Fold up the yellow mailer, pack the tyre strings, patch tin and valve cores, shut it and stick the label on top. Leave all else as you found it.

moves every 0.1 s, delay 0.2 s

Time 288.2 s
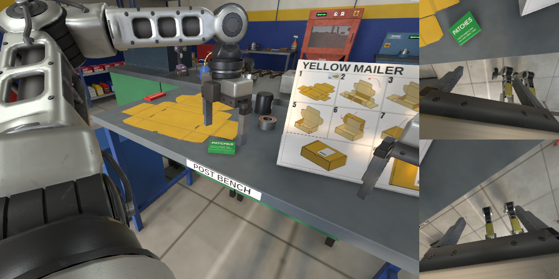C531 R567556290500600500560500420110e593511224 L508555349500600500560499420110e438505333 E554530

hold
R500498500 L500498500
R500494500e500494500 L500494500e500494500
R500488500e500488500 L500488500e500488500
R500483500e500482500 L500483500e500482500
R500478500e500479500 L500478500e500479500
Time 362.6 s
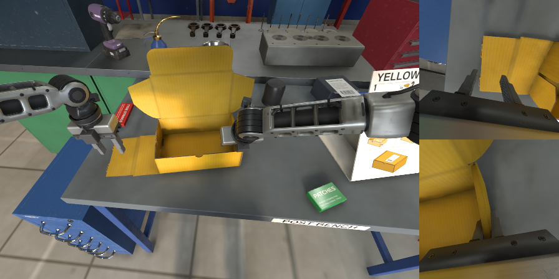C549 R520623353494587549599500512009e585546302 L427619339507600500600493503050e388541281 E500549

hold
hold
hold
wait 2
L501501503
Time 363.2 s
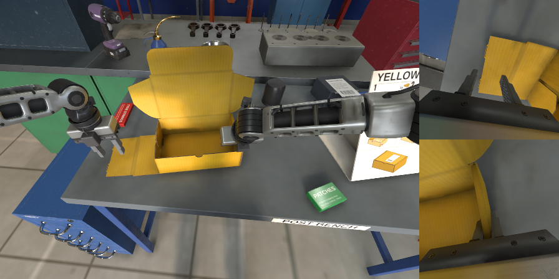C549 R520623353494587549599500512009e585546302 L426620339508600500599492511050e388542280 E500549

L501501504
hold
hold
L500504502
L499510503500500500500
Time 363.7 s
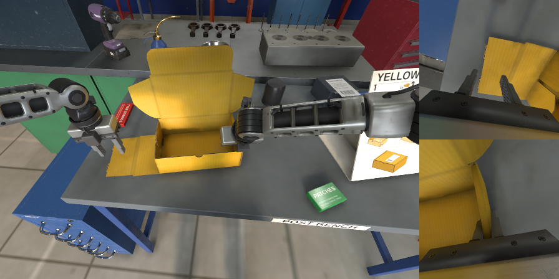C549 R520623353494587549599500512009e585546302 L426620340508600500599492511050e388542280 E500549

L499517504
L501517504
L503513503
L507506503
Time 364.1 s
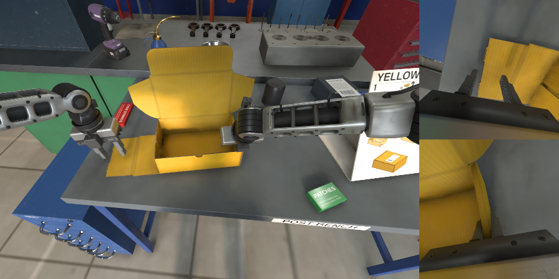C549 R520623353494587549599500512009e585546302 L426624340508600501599492511050e389544281 E500549

L511504503
L512504503500500499500
hold
L505501502
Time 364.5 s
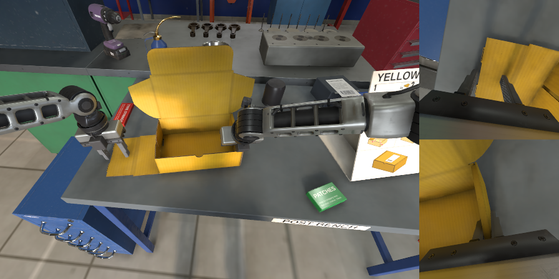C549 R520623353494587549599500512009e585546302 L428626341507600501599493512052e390545282 E500549

L505497502
R503522501 L504491502
L506487502500500498500
L508484503500500497500
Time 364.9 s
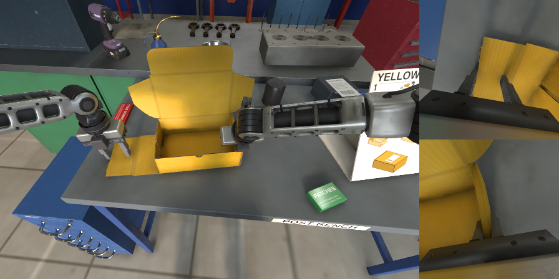C549 R520623353494587549599500512009e585546301 L429624340507600501599493512052e391545282 E500549

L510483503500500496500
L513482503500500494500
L515482503500501492500
L516484504500501491500e498494499
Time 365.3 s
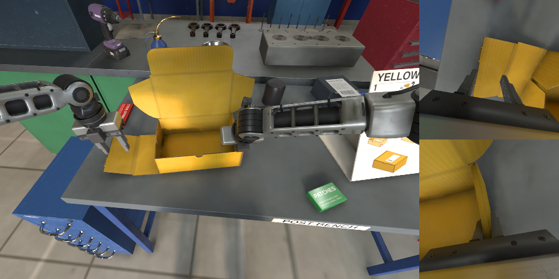C549 R520623353494587549599500512009e585546302 L430617341509600502599490512052e389543281 E500549

L516487504501500491500
L516490504501500492500
L512493503500500493500
L497498501500500492500
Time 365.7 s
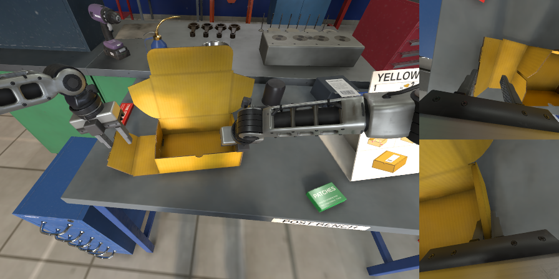C549 R520623353494587549599500512009e585546302 L435610341520598503597480512051e388540280 E500549

L480504500501500491500
L470513499501500490500
L473523499501500491500
L486533501501500492500
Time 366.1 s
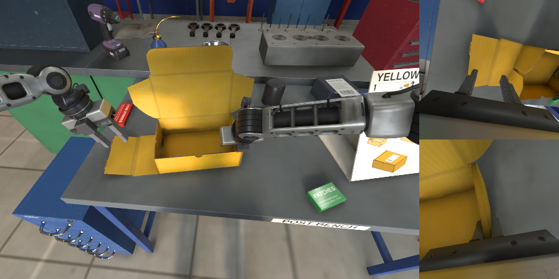C549 R520623353494587549599500512009e584546302 L431609341531595504594469511050e385541276 E500549

L500536502500500495500
L510525503500500497500
L514508504
L511496504500500500500
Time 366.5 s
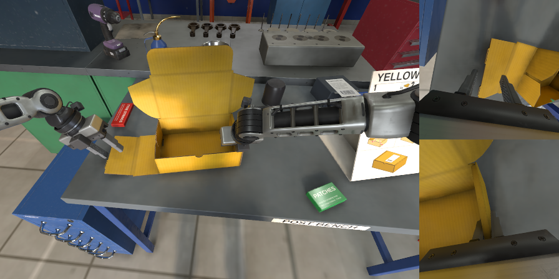C549 R520623353494587549599500512009e585546301 L427622340540591505591459511050e384546273 E500549

L508491504
L506487503e499491502
L507486503
L508488503
